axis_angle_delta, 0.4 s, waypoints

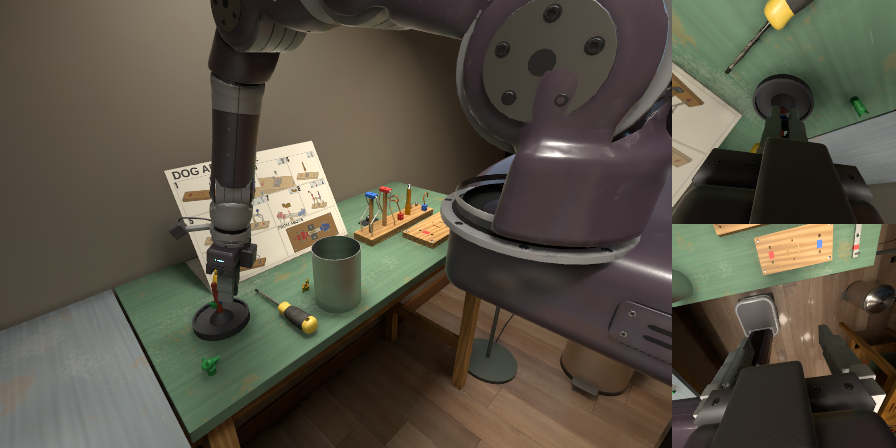R 331 -324 350, 0 0 -100, 0 -100 0, 94. L 531 262 73, 17 14 -98, -68 73 -1, 13. Base. Camera -14 450 466, 68 -59 -43, -67 -74 -4

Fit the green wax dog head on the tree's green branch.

right position: 0.0 0.0 0.0; rotation: 1.00 0.01 -0.02 0.2
left position: 0.0 0.1 -0.1; rotation: -0.41 0.86 0.29 0.3; gripper: 2.6
base: 0.1 0.1 0.0
